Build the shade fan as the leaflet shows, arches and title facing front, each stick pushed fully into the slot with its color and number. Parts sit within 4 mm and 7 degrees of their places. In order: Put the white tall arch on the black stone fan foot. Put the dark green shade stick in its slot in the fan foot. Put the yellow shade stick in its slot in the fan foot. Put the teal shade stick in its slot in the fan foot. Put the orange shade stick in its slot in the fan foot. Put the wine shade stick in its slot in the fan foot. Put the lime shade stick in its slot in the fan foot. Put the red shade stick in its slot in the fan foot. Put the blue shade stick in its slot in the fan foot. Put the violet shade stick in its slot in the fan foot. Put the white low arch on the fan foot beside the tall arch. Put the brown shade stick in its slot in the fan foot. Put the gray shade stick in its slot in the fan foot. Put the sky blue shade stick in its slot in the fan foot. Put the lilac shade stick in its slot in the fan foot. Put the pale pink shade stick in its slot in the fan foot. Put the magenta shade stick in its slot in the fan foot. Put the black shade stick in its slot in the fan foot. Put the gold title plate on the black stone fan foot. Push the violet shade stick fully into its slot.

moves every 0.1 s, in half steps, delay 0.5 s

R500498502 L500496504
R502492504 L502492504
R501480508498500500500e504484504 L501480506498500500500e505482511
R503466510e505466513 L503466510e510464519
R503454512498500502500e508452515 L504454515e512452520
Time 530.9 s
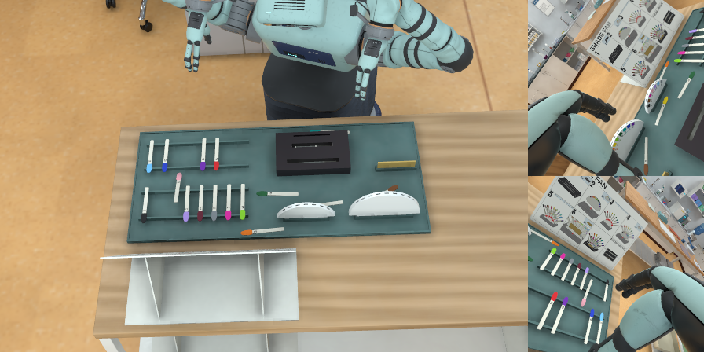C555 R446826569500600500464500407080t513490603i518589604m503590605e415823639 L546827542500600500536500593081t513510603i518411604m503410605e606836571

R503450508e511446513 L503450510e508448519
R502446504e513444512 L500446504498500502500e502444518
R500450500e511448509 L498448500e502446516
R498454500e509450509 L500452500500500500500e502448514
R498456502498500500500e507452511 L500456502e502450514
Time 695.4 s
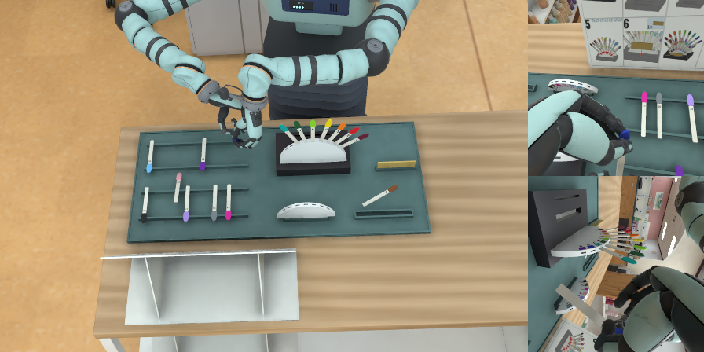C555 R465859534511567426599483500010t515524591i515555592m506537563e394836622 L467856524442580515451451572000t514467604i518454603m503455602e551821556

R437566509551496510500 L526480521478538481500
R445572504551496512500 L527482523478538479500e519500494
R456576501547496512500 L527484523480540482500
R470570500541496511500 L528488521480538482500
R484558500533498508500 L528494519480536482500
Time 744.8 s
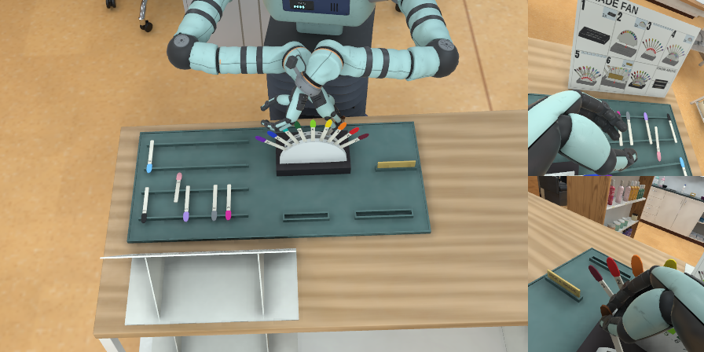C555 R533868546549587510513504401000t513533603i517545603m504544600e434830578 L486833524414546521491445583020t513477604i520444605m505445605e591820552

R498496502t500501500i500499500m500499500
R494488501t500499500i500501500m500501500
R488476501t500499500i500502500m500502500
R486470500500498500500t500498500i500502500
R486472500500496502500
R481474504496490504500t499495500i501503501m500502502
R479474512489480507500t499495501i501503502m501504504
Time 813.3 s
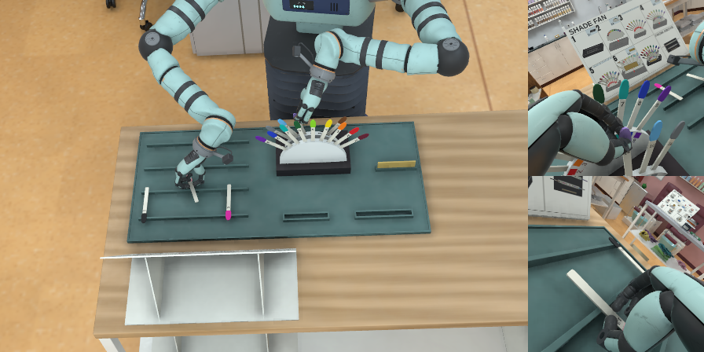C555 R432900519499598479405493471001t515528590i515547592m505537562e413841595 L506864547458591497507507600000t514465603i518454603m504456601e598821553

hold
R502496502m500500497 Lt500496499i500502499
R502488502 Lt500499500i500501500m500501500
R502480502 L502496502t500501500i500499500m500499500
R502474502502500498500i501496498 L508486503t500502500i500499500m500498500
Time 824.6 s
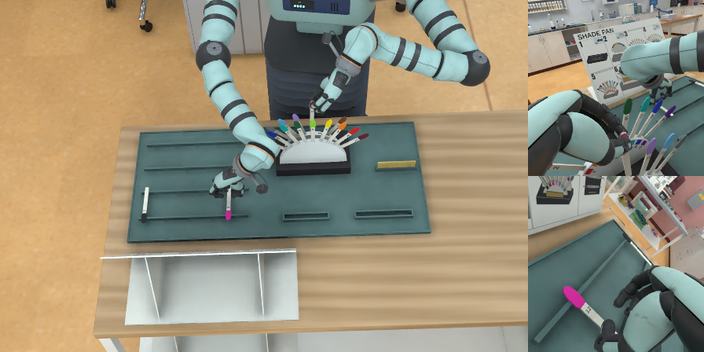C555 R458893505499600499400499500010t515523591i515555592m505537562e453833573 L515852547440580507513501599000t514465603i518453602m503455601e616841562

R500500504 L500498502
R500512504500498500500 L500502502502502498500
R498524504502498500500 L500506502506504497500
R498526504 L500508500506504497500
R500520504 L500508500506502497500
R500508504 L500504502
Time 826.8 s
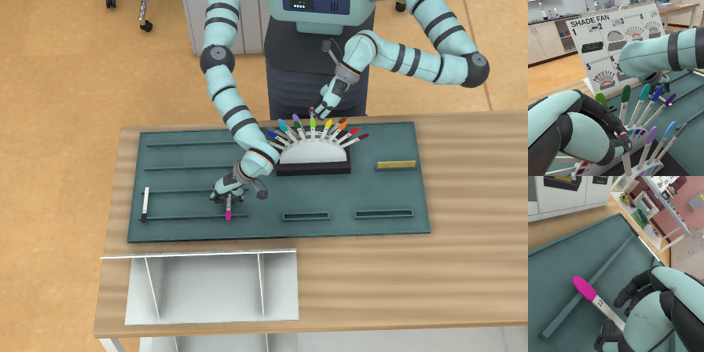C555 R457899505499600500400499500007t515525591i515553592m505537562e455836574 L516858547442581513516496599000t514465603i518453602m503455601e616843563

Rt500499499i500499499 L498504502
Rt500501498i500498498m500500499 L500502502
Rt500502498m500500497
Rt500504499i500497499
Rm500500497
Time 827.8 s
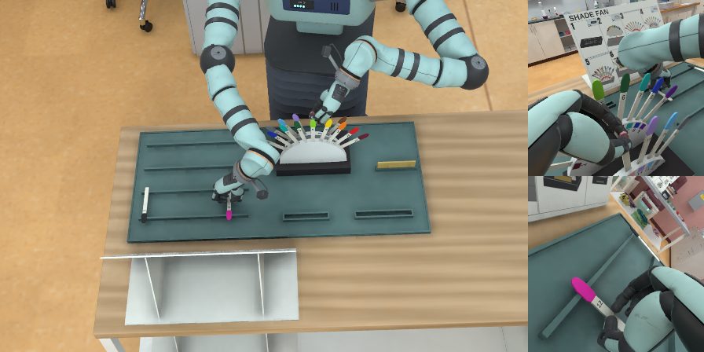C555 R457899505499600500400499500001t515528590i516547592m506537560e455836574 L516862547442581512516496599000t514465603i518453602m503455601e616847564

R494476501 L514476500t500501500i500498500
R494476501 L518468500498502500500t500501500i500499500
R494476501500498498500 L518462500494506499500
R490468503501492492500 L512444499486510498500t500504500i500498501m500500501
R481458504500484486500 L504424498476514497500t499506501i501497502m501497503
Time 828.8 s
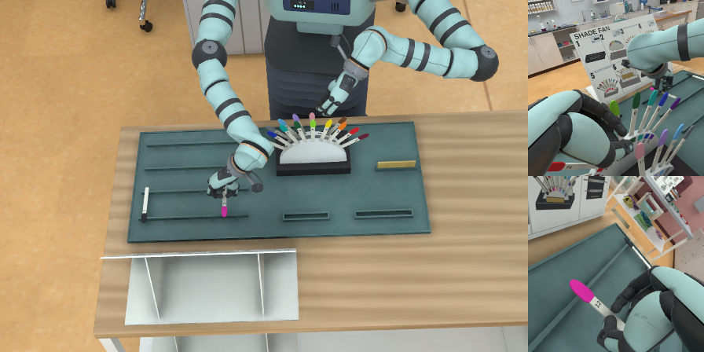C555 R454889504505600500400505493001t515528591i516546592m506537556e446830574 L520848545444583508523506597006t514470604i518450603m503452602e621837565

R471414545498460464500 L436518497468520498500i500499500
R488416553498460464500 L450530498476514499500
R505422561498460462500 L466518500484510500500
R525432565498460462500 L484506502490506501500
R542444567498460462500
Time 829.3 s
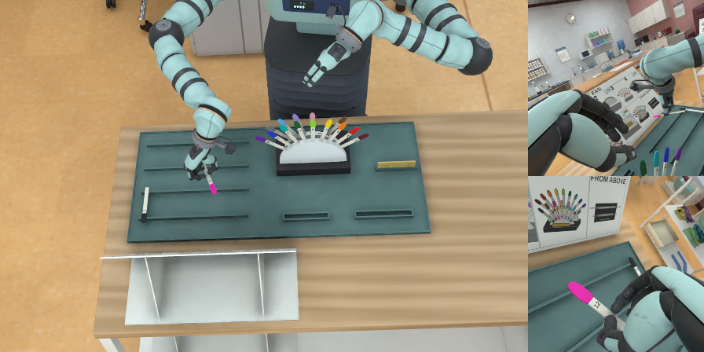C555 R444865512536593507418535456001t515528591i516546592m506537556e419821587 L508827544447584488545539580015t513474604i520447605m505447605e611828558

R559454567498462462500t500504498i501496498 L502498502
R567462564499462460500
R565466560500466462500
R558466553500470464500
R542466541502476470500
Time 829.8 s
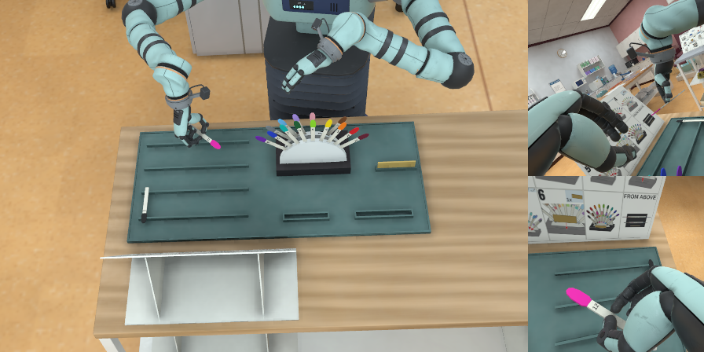C555 R448848528558579521452554431001t515528591i516546592m506537556e404818602 L501830543446583483550548572015t513474604i520446605m505447605e604836556

R525470531500482480500
R512482518501490488500
hold
hold
hold
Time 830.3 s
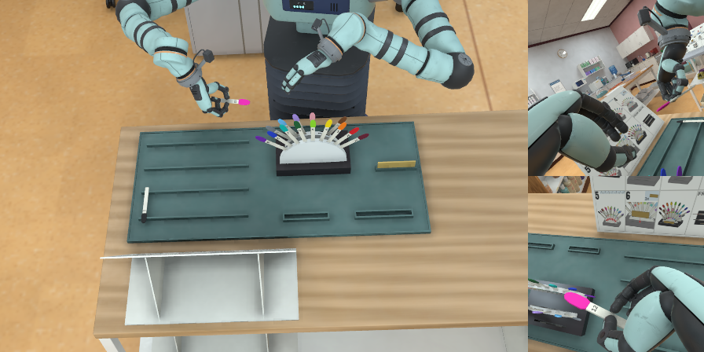C555 R465838544572557540495562422001t515528591i516546592m506537556e400821608 L501831543446582483550548572015t513474604i520446605m505447605e604836556

hold
hold
R504498500 L504498502
hold
R504496500
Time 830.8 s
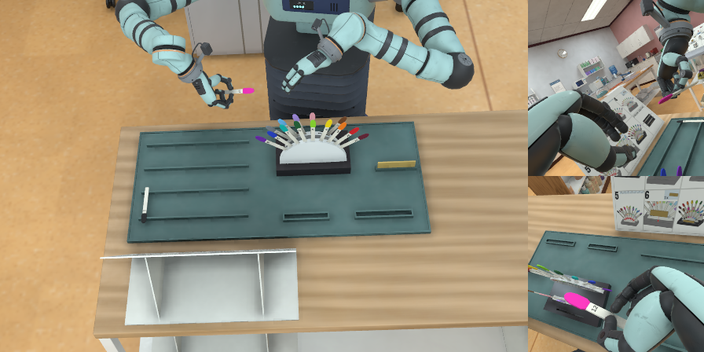C555 R466836545572554543499563422001t515528591i516546592m506537556e400821608 L501831543446582483550548572015t513474604i520446605m505447605e604836556

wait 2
L487492505496502500500
L469486504490506499500
L449482506484510498500
L437478507478512497500
L435478508476514499500
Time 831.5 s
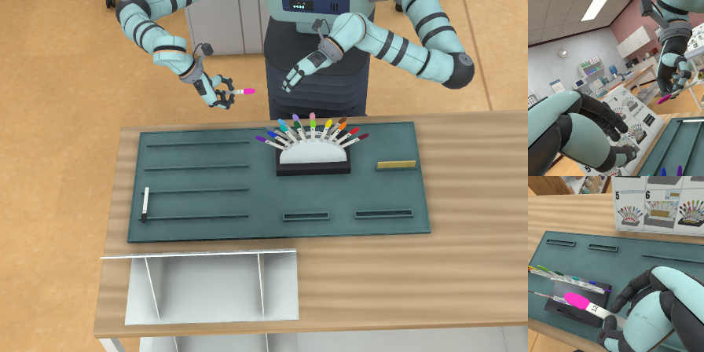C555 R466836545572554543499563422001t515528591i516546592m506537556e400821607 L501831543446582483550548572015t513474604i520446605m505447605e604836556

L439478509478514499500
L453480507484510500500
L469486506488506501500
L485492504492504501500
hold
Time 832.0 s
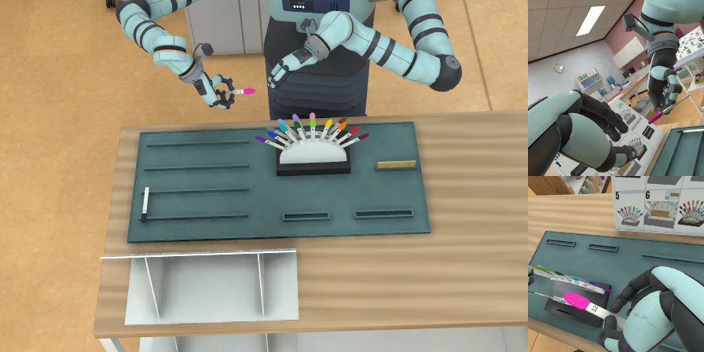C555 R466836545572554543499563422001t515528591i516546592m506537556e400821607 L487826544446580475557557559015t513475604i520446605m505447605e591834553

hold
L504496502500500500500
hold
R500502496500502498500
R500508484501504492500
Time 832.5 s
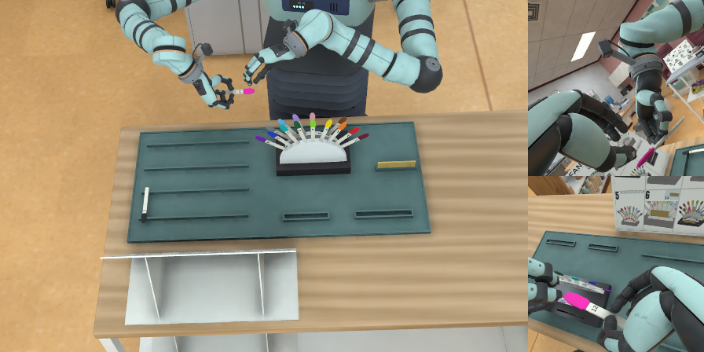C555 R466836545572554543499563422001t515528591i516546592m506537556e400821607 L479824544445578470561562550015t513475604i520446605m505447605e584833552

R500516468502506484500
R501524456503508478500
R500528450503510474500
R500528450503512474500
R501524458503510478500
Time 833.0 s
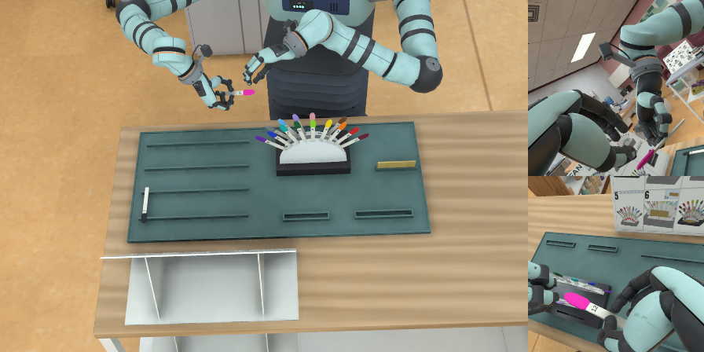C555 R466837543575552542500563422001t515528591i516546592m506537556e401823607 L479824544445578470561562550015t513475604i520446605m505447605e584833552

R502516468502508484500
R502510480501506490500
R503502494
hold
hold
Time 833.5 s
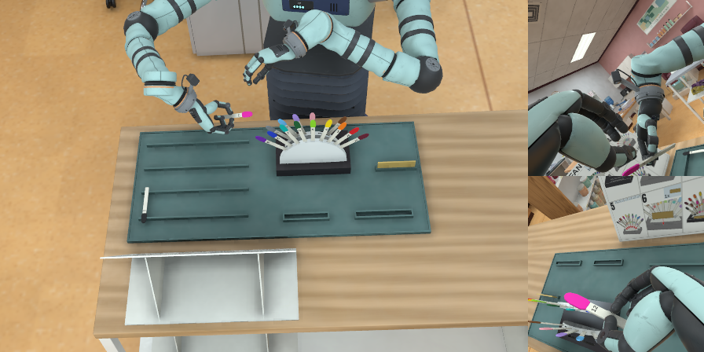C555 R465845528588531537509565425001t515528591i516546592m506537556e405833601 L479824544445578470561562550015t513475604i520446605m505447605e584833552

R502496502500500500500
hold
hold
L502508484500498500500
L500518464498494500500
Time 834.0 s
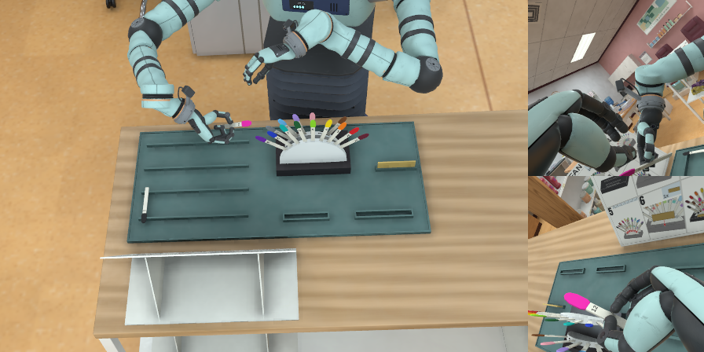C555 R465846527590527535510565425001t515528591i516546592m506537556e406835600 L479824544445578470561562550015t513475604i520446605m505447605e584833552

L500528448496492500500
L501534440494492497500
L500530448496492498500
L500520464498494500500
L502508484498496500500
hold
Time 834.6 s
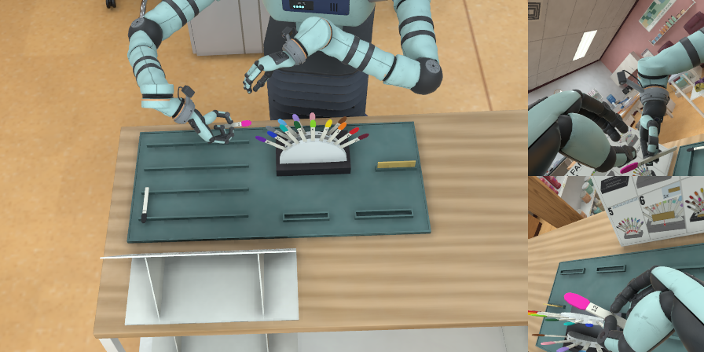C555 R465846527590527535510565425001t515528591i516546592m506537556e407835600 L478828537446578468559562551015t513475604i520446605m505447605e584836552

hold
L495508493502500502500
L486520486506498503500
L484522486
L485520488
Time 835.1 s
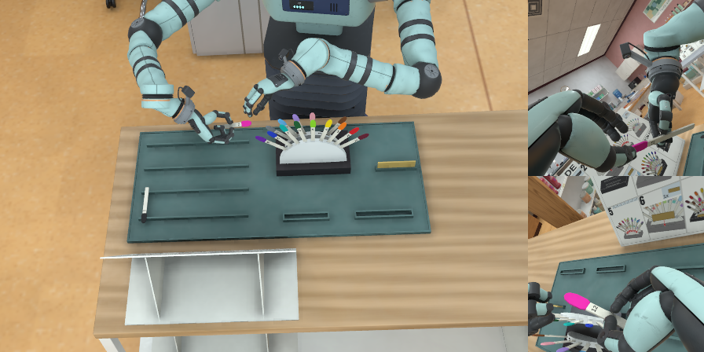C555 R465846527590527535510565425001t515528591i516546592m506537556e406835600 L478833528449578464558563552015t513475604i520446605m505447605e584839553

L493512495500500502500
L500502502
hold
hold
Lt499499500i499501500m499502500
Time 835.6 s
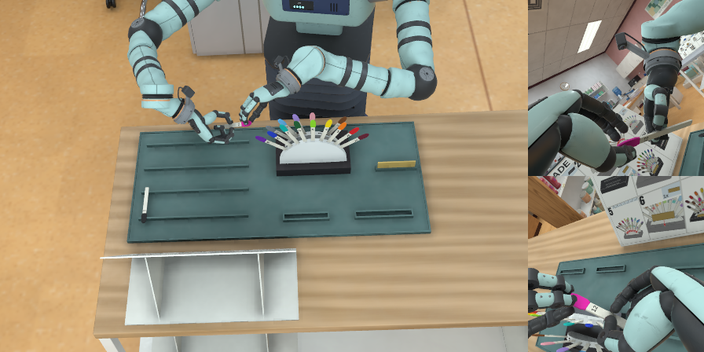C555 R465846526590527535510565425001t515528591i516546592m506537556e407835600 L474839524448578465557562554015t513475604i520446605m505447605e581843553

Lt500495499i499503499m499503499
Lm499503499
Lt500495499i499503499m499503499
Lt500496499i499503499m499503498
Lt500496500i499503499m500503499
Lt501497500i500503499m500503499
Lt501496500i500503499m500503499
Lt501495499i500503499m500503499
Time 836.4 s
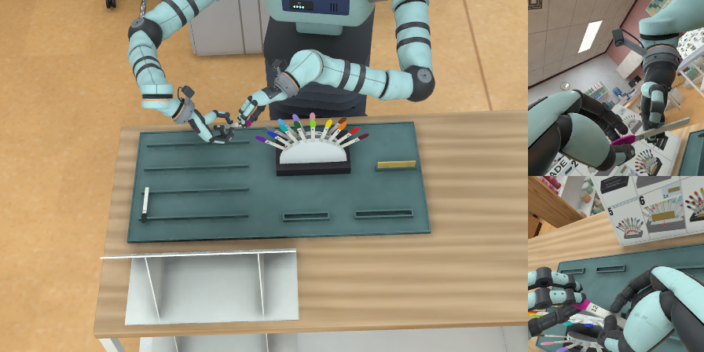C555 R465846526590527535510565425001t515528591i516546592m506537556e406835600 L474839524448578465556562555008t513470604i519449604m504450604e581843554

Lt501494498i500503499
Lt501494498i500503499m500503499
Lm500503498
Rt500503499i500497499
Rt500501500i500499500
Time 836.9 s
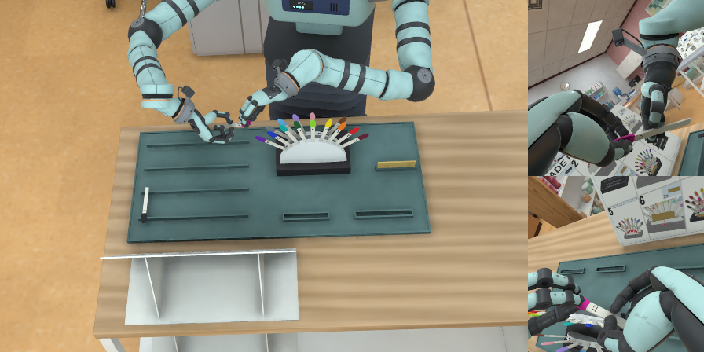C555 R465846527590527535510565425001t515528591i516546592m506537556e406835600 L474839524448578465556562555000t514466604i518453603m504453603e581843554

Rt500499500i500501500
Rt500498500
Rt500497500i500503500
Rt500497500i500503500
Rt500494500i499508500m500500501
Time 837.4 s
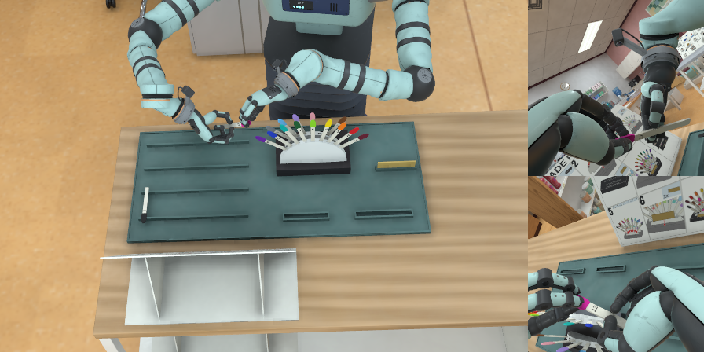C555 R465846527590527535510565425001t515528591i516546592m506537556e406835600 L474839524448578465556562555000t514465604i518454603m504454602e581843554

Rt500497500m500500504
Rt500499500m500500505
Rm500500505
R500496502
R490494497
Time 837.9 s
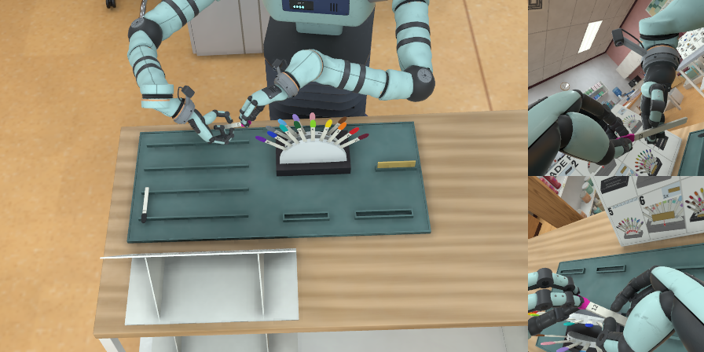C555 R465846527590527535510565425005t515525591i516549592m506537556e406835600 L474839524448578465556562555000t514465604i518454603m504454602e581843554

R479490493
R471486493502502504500
R466482496501506508500 L505496505500500498500
R458474513504514519500 L518494516503494494500
R448468530505522527500 L535492530505488489500e510482497
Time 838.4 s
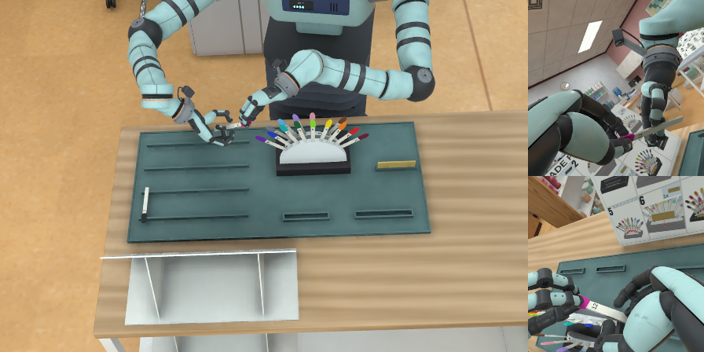C555 R464846526589528535510565425010t515523591i515555592m506537562e407835600 L474839524448578465556562555000t514465604i518454603m504454602e581843554

R436470547506526533500 L550480552508480481500e507466493
R425476556509528539500 L560468569511474475500e495450489
R418496545509528539500 L565462580516472470500e485430488
R417520524509530539500 L569458583516470466500e479402489
R421540501509530541500 L573458583516468466500e484366498
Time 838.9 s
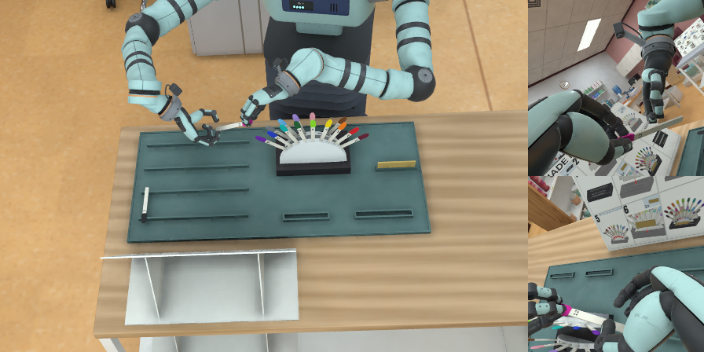C555 R454842526589536529497567426010t515523591i515555592m506537562e402827605 L477839526451580465557559557000t514465604i518454603m504455602e582842553

R428552481509530541500 L577460580516466466500e496334514
R439558467509530541500 L588466571516466464500
R449564458509530543500 L598482558516466464500
R453566452509530543500 L596512523518466464500
R460570449509530543500 L586544484518466464500
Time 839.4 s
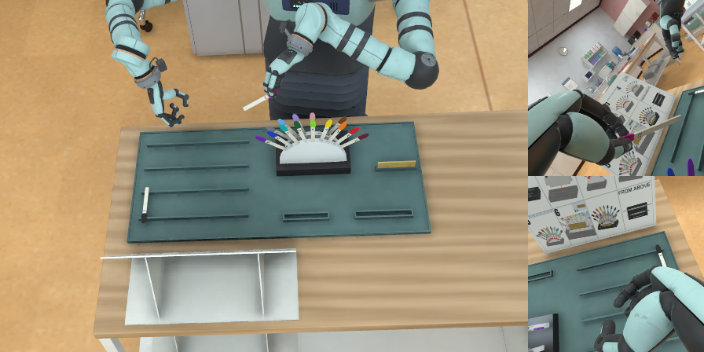C555 R429845535574567507449562441010t515523591i515555592m506537562e395817618 L497830548486594468551535579000t514465604i518454603m504455602e580819551

R464574443509532543500 L564570455518466466500
R467576442507532543500 L537582442518468468500
R471576442507530541500 L516580448513472471500
R476576449507528541500 L502570464509478477500
R484566462506526537500 L496552483506486487500
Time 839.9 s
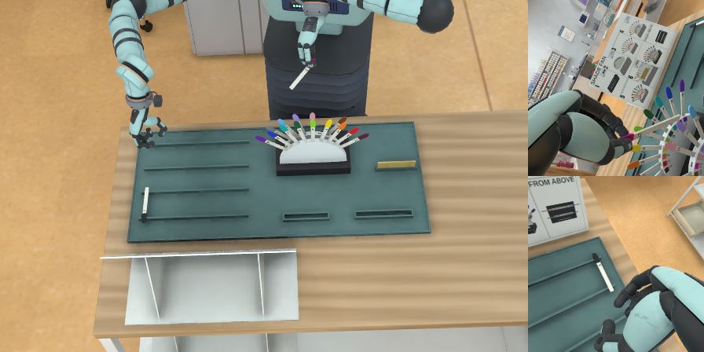C555 R414861525547588498418543463010t515523591i515555592m506537562e401820606 L520830559521596481533511594000t514465604i518454603m504455602e588787560

R493554475504520531500 L496534498503494494500
R501542488502512520500 L500516504
R506532499501506512500
R506516503
R504504504
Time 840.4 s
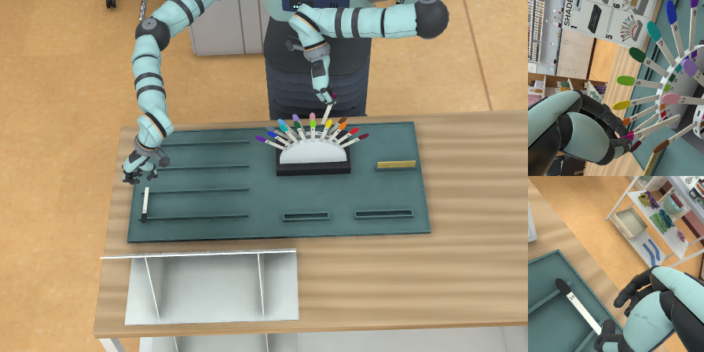C555 R403885508508600499401508494010t515523591i515555592m506537562e421830586 L527852547548587503507493599000t514465604i518454603m504455602e579793556

hold
hold
hold
hold
R503494506
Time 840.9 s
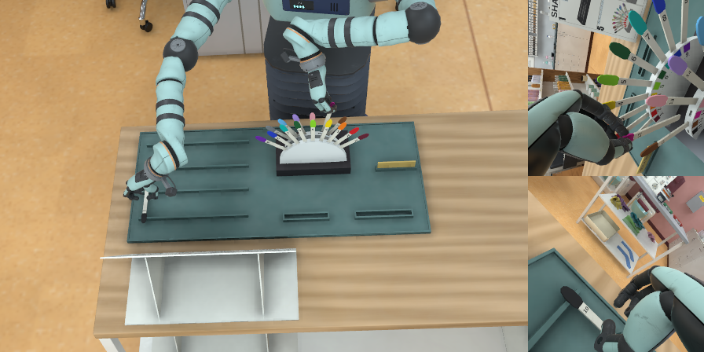C555 R402893506498600500400498500010t515523591i515555592m506537562e432835580 L527855547549587503507492599000t514465604i518454603m504455602e578794556

hold
R503494506
hold
hold
R501512506500500498500 L500502502504498502500
R501526508498500496500 L500506502506496503500
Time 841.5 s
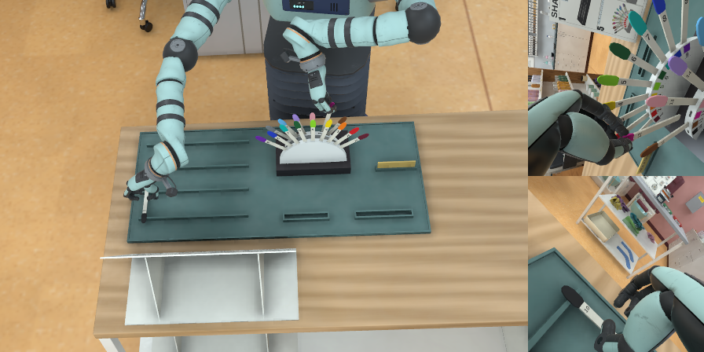C555 R402893506498600500400498500010t515523591i515555592m506537562e431835581 L526855547549587503507492599000t514465604i518454603m504455602e578794556

R501526506 L500508502506496503500
R500518504 L498506502505498505500
R502508504 L500504502
L502502502
L502502504
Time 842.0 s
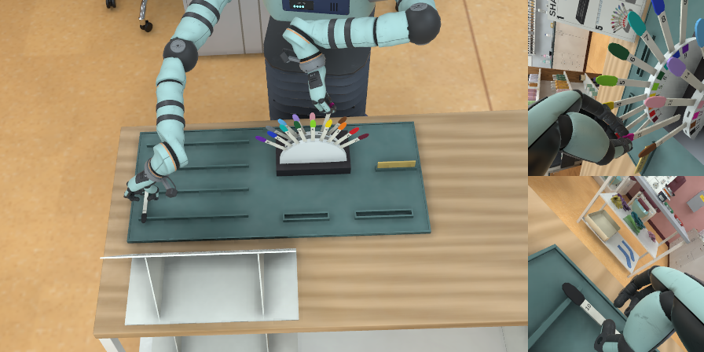C555 R402896507500600500400500500010t515523591i515555592m506537562e431837581 L526856547548588506505490599000t514465604i518454603m504455602e578795556

L502502502
L502502502
L500504502
L500506502
L500504502
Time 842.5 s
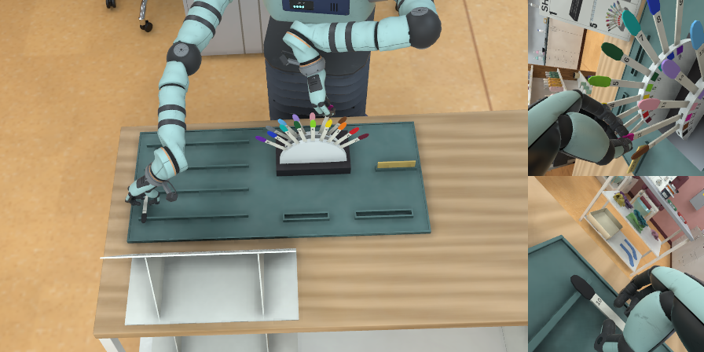C555 R402899506500600499400500500010t515523591i515555592m506537562e433839580 L526858547546588509505488599000t514465604i518454603m504455602e578797555

L500502502500500500500
hold
hold
hold
R503496506t500505500i500494500 L502502502
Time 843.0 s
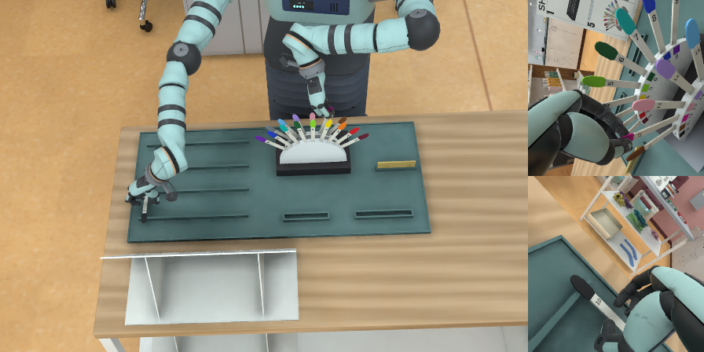C555 R402899506500600499400500500010t515523591i515555592m506537562e433839580 L525860547546588509504488599000t514465604i518454603m504455602e578798555

L500506502
L498510502e497522494
Ri501494500 L498512502
Ri501494500 L498512502
Rt500501500 L500508502
Rt500499499i500499498 L500504502
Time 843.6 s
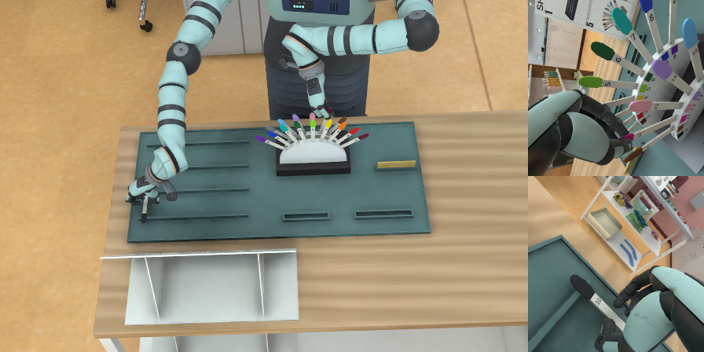C555 R402899506500600499400500500005t515526591i515552592m506537562e433839581 L525861547546588509504487599000t514465604i518454603m504455602e577799554

Rt500501498i500498497m500500498 L500502502
Rm500500497
Rt501504498i501496499
Rm500500497
Ri500497500
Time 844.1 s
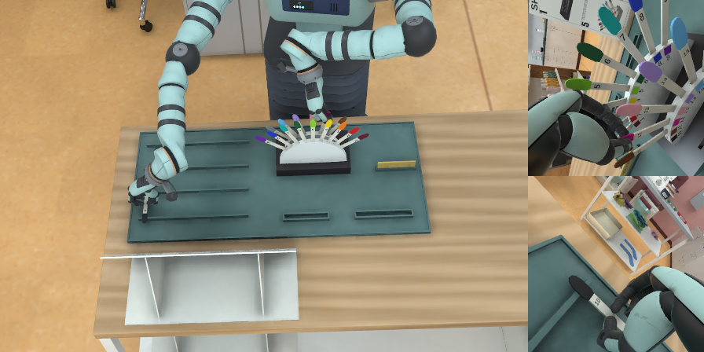C555 R402899506500600499400500500001t515527591i516546593m506537562e432839581 L524864547546588509504487599000t514465604i518454603m504455602e576803553

Rt500504499i500497499m500500497 Lt501496498i500502499
R504488504 Lt500499500i500501500m500501500
R504480502 Lt500501500i500499500m500499500
R504476502 L496486502t500501500i500498500m500498500
R504476504 L490474501t500502500i500497500m500497500
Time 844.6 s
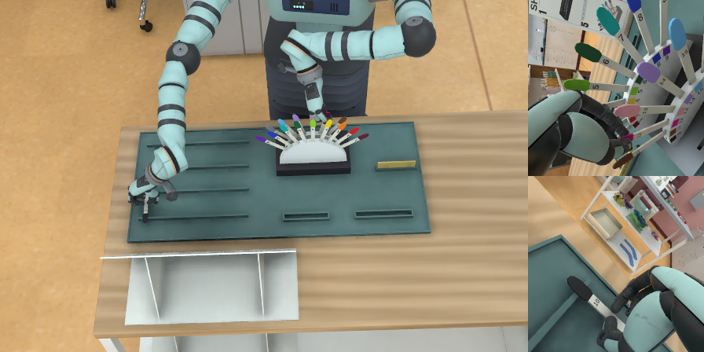C555 R402899506500600499400500500001t515527590i516545592m506537558e432839581 L524864547546588509504487599000t514465604i518454603m504455602e576803553

R504476504 L486466500498502502500
R504476502 L488462501495504505500t500503500i500498501m500498501
R506476503 L494452497486506513500t500505500i501497501m501497502e520494500
R506474503502498500500 L501440492479510522500t499506501i501497502m501496503e538496500
R510468503500494496500 L510428487473516527500m501496502
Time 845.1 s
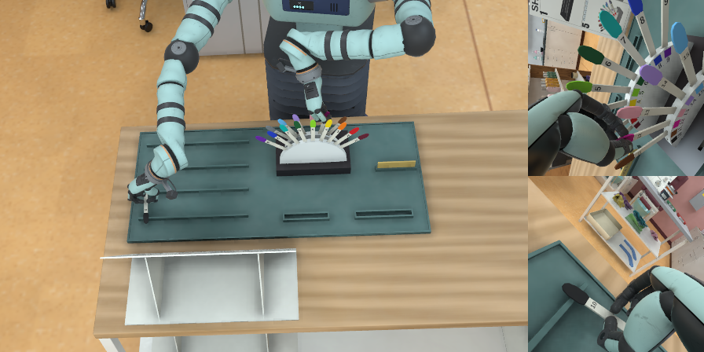C555 R402895506500600500400500500001t515527590i516546592m506537556e431837581 L522861547546588509505488599003t514468604i518451603m504453602e575801554

R518462504501490492500 L514416484468518531500i501498501
R533452510502482484500 L510412483468518533500m501498501
R555442514503474478500 L500416480466520532500e559528499
R574436521503466474500e457466525 L478428477466520532500e531546492
R590436525505462470500e465466522 L456442477466518532500e504554486
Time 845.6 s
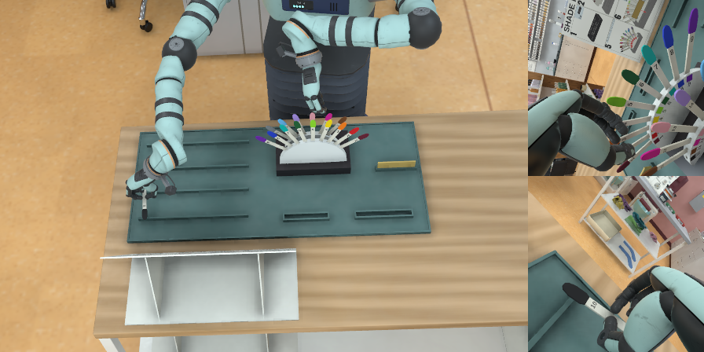C555 R404888506502600500400502497001t515527590i516546592m506537556e430834581 L521845543529595488516508598013t513474605i519447605m505448604e583796555

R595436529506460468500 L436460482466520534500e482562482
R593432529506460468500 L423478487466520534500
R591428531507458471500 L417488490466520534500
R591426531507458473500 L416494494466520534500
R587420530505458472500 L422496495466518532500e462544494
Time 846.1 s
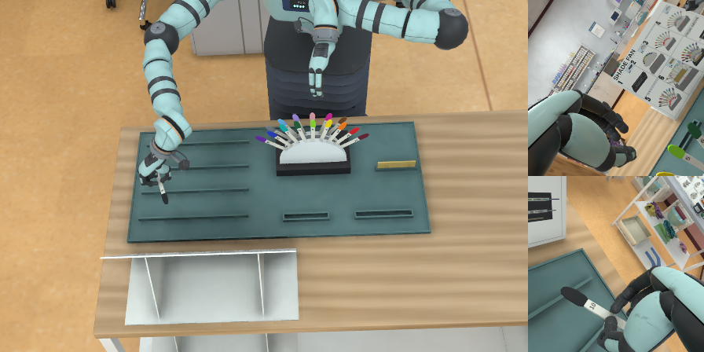C555 R423873510523597507408524469001t515527590i516546592m506537556e418825588 L513826536494590456525544587015t513475605i520447605m506447605e594802555

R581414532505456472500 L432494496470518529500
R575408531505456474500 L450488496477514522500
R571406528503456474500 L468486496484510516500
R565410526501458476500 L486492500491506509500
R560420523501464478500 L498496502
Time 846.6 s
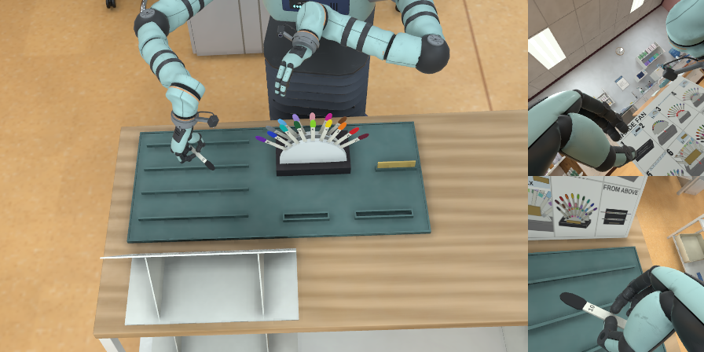C555 R448853519541588524436546438001t515527590i516546592m506537556e415818591 L490822532461566436519574564015t513475605i520447605m506447605e583817551

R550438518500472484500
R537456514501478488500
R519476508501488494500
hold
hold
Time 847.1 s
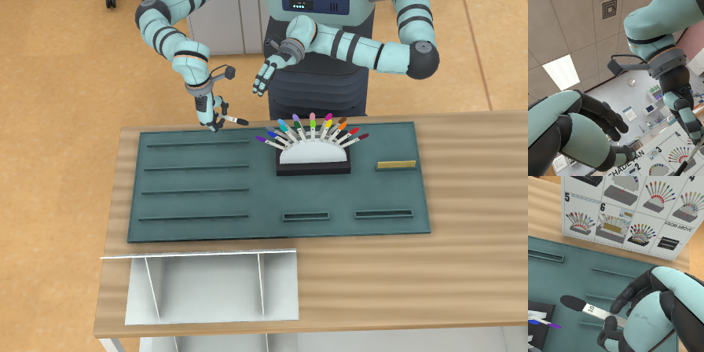C555 R464832526545579540471556422001t515527590i516546592m506537556e418809589 L483820531451555433516582556015t513475605i520447605m506447605e580820551

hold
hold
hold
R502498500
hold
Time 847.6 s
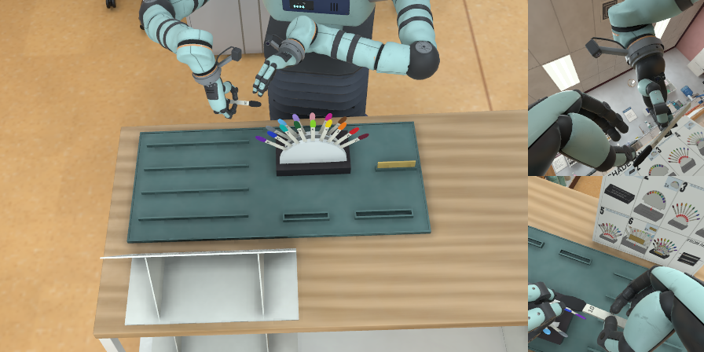C555 R469826527545577545482557420001t515527590i516546592m506537556e421807588 L483820531451555433516582555015t513475605i520447605m506447605e580820551

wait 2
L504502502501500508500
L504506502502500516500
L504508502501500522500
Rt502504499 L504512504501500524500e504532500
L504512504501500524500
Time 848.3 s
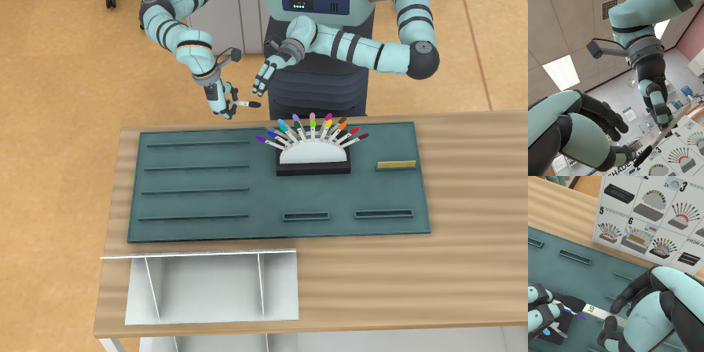C555 R469826527545577545482557420001t515527590i516546592m506537556e421807588 L483820531451555433516582555015t513475605i520447605m506447605e580820551

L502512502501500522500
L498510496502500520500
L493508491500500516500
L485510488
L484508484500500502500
